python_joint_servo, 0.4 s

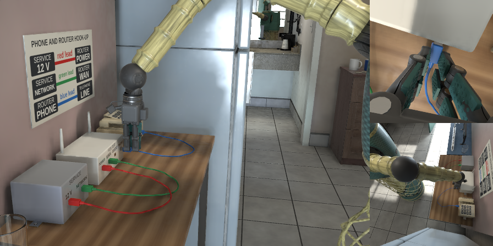R joints 121 32 18 92 -54 -40 39, 793 -371 62, 2 -1 -100, -21 -98 1, 15. Torso joints 672. Base. Camera 703 844 490, -7 -96 -28, -100 6 2
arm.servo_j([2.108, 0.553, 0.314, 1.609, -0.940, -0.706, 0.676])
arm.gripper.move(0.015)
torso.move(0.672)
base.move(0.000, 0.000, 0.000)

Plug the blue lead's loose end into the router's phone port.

arm.servo_j([2.102, 0.552, 0.317, 1.595, -0.936, -0.709, 0.669])
arm.gripper.move(0.000)
